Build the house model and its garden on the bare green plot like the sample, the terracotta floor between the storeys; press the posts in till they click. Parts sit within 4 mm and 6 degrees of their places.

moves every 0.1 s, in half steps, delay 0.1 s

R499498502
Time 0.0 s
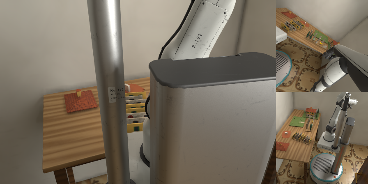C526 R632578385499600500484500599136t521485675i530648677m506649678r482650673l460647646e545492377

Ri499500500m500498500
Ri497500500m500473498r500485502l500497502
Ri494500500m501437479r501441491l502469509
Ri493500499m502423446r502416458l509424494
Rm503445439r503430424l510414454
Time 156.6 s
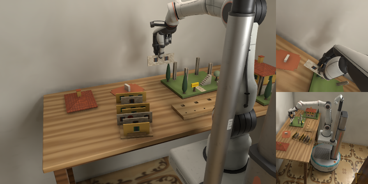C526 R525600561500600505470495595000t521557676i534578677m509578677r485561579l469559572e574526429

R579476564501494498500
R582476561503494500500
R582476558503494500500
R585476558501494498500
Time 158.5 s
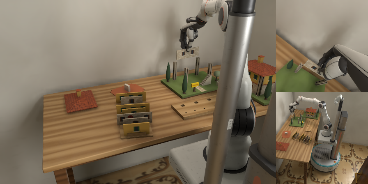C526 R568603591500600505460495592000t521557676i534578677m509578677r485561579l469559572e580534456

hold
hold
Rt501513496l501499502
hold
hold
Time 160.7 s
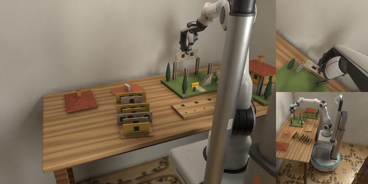C526 R567606590498600510459491591000t521556676i534578677m509578677r485561580l469558574e580532453

R501504498500502503500
hold
R501498498500500500500
hold
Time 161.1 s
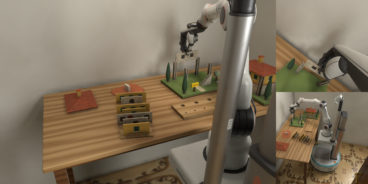C526 R567607590497600510460490591000t521556676i534578677m509578677r485561580l469558574e580532453

R500498497
R500500497
R501508498
R501518498499500502500
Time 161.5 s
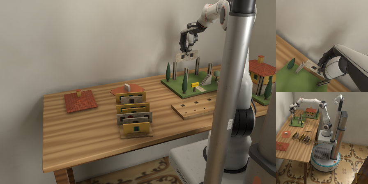C526 R567607590498600510460490591000t521556676i534578677m509578677r485561580l469558574e580532453

R501528498
R501536498
R500548497
R500556497
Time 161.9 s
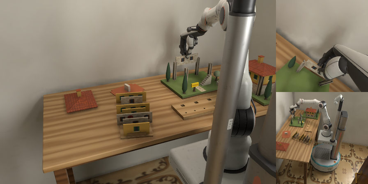C526 R567614590497600509460491591000t521556676i534578677m509578677r485561580l469558574e580533455

R501558498
R501558498
R500552497
R500542497
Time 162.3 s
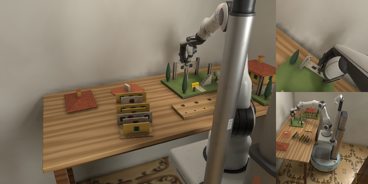C526 R567627590497600508460491591000t521556676i534578677m509578677r485561580l469558574e580535458

R501530496
R501520498
R501510498
R500504497
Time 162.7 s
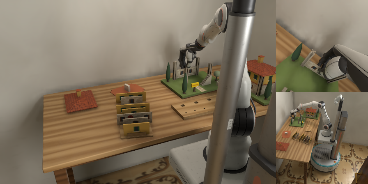C526 R567634590497600509460491591000t521556676i534578677m509578677r485561580l469558574e580536460

R500500497
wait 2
Rt501507498i499497499m500497499l500499501
Rt500499500i500499500m500499500l500500501
Ri500501500m500501500l500501500
Rt500499500i500502500m500502500l501501500
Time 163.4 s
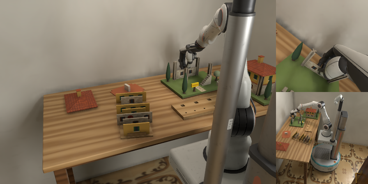C526 R567635590497600509460491591002t521555677i534578678m509578678r485561580l468557574e580536460

Rt500498500i500503500m500503500l501500500
hold
hold
Rt500498500r501497504l501500502
Rr500498504l502497505
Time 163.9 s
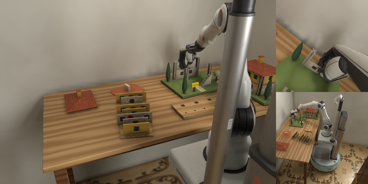C526 R567635590497600509460491591007t521553677i534581678m509581678r485562579l468558574e581536460

Rr500497509l501498508
Rm500501500r500499505l501499506
Rl501500505
R501486498i500501500r500500503
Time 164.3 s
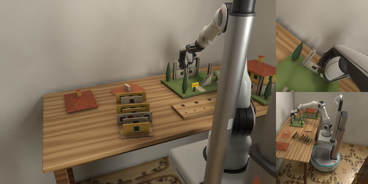C526 R567635590497600509460491591009t521551677i534581678m509582678r486558588l469555581e581536460

R501468498l501500502
R497444495r500500503
R488424487r500500503
R470418471500502500500
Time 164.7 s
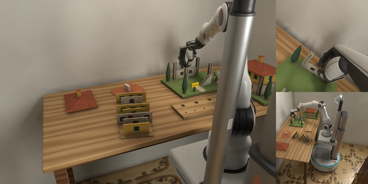C526 R567629590497600509460491591010t521551677i534582678m509582678r486558591l470555584e580535458

R450428451500506500500r500499502
R433448436500508500500
R423470427500506500500
R420488425497506500500
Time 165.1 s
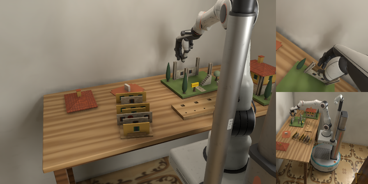C526 R557614580497599510464490593010t521551677i534582678m509582678r486557593l470555584e577529444

R418496423497508500500
R420500425497508500500
R417502422499506502500
R418502423499508502500
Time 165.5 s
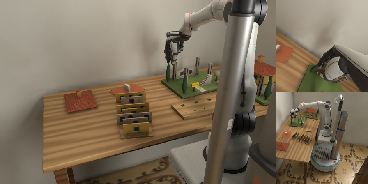C526 R539613564498600510469490595010t521551677i534582678m509582678r486557593l470555584e575526429

R420502425497508500500
R418502423497508500500
R418502423499508502500
R421502426499508502500
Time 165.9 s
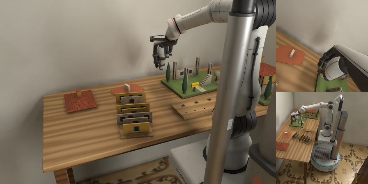C526 R521613547499599510475490596010t521551677i534582678m509582678r486557593l470555584e577525419

R421504426497506500500
R418504423496506502500
R418504423496508502500
R420506425497508500500
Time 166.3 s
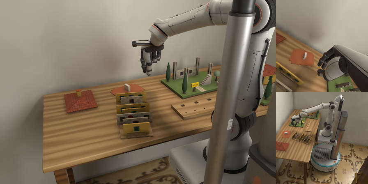C526 R503614530499599510481490598010t521551677i534582678m509582678r486557593l470555584e579525416

R420512427497508500500
R425526431496506502500
R432544438496506502500
R450554451
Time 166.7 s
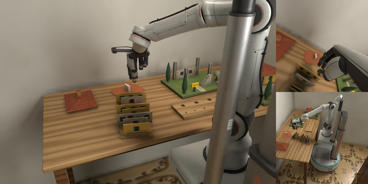C526 R485617514499599510487490599010t521551677i534582678m509582678r486557593l470555584e577525419

R470556471499502502500
R488546487499502502500
R498532496
R501518498
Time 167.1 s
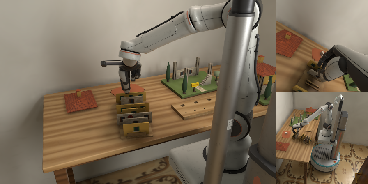C526 R477628507500599510489490599010t521551677i534582678m509582678r486557593l470555584e570526423

R503510500
R503504500
hold
hold
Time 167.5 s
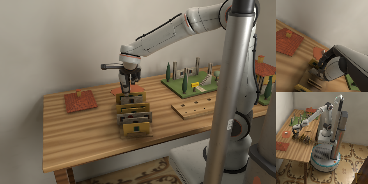C526 R477631507499600509489491599010t521551677i534582678m509582678r486557593l470555584e569526423

hold
hold
hold
R504498501
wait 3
R503514497
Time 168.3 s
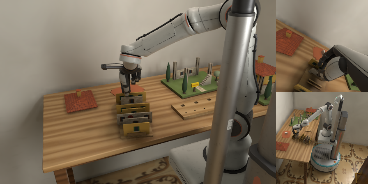C526 R478631507499600509489491599010t521551677i534582678m509582678r486557593l470555584e569526423

R504528495
R504530498
R503522500
R503512500
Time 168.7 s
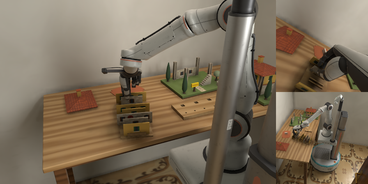C526 R478636506499600509489491599010t521551677i534582678m509582678r486557593l470555584e567526424

hold
R501500498
hold
hold
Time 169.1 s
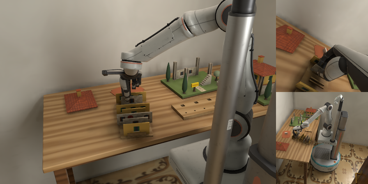C526 R478637506499600509489491599009t521551677i534582678m509582678r486557593l470555584e567526425

R503500500499500502500
hold
hold
Rt500501500m500499500
